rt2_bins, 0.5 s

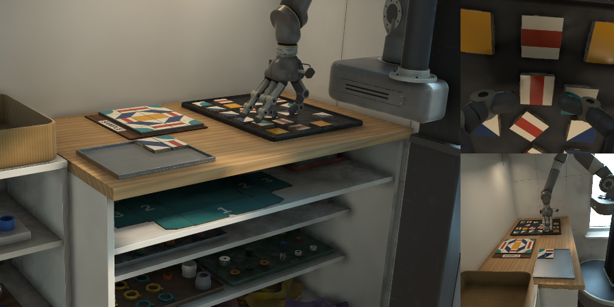R 521 -68 35, 0 -1 -100, 0 100 -1, 49, tips 0 -37 158, 30 125 157, 0 35 161, -30 125 157. Base. Camera -820 1243 498, 73 -61 -30, -63 -78 4

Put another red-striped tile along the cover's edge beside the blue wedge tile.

0 129 127 117 128 127 129 173 128 128 128 128 128 128 128 128 128 128 128 128 128 128 128
